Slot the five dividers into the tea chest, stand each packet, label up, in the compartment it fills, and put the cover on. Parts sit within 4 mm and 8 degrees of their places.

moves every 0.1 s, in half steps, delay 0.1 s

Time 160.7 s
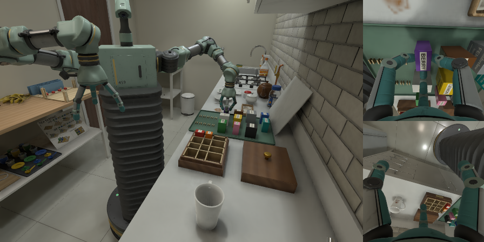C526 R432560403500600500549500587142t500418646i571541646m429541646e362511403 L580613534500600499597500522034t500525646i522487646m479488646e547519586

L498460501
L497426499
L493402495
L485392481
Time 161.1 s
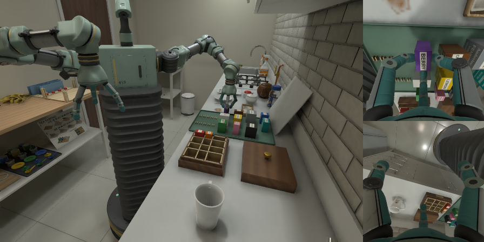C526 R432560403500600500549500587142t500418646i571541646m429541646e362511403 L580607534500600499597500522034t500525646i522487646m479488646e545517586

L477398460e494460492
L465420433t500492497i490509495m508505497e517476476
L455444406t500490497i489510495m509506496e540494463
L445468386501502502500t500492497i490509495m508505497e563510447
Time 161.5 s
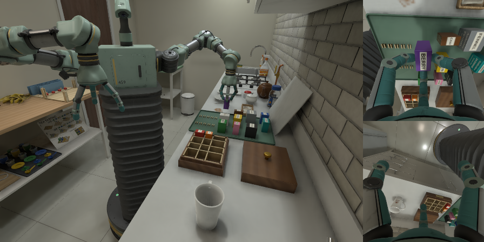C526 R432560403500600499549500587142t500418646i571541646m429541646e362511403 L577592527501600499597499523034t500525646i522487646m479488646e543510586

L441484375
L437492371t500491497
L437496371m507504497
L434496370
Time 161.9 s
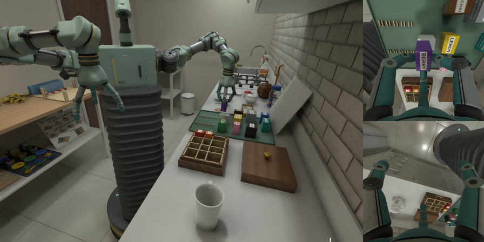C526 R432560403500600500549500587142t500418646i571541646m429541646e362511403 L569590508500600500598500522034t500525646i522487646m479488646e553512577

L434498370500502500500
L436498369
L436498369
L436496369
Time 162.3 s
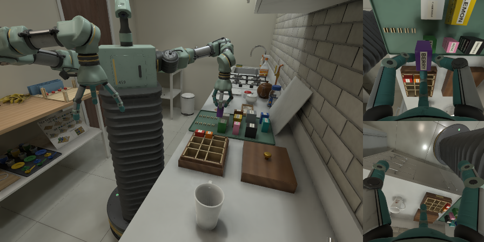C526 R432560403500600500549500587142t500418646i571541646m429541646e362511403 L559590488500600500598500521034t500525646i522487646m479488646e568520559

L436496369
L436496369500502500500
L435496371e523606314
L438496377
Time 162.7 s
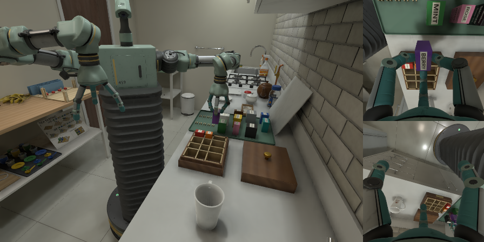C526 R432560403500600500549500587142t500418646i571541646m429541646e362511403 L550590467500600500598500521034t500525646i522487646m479488646e578537534

L443496387499502498500
L451494402
L456498417
L465508433
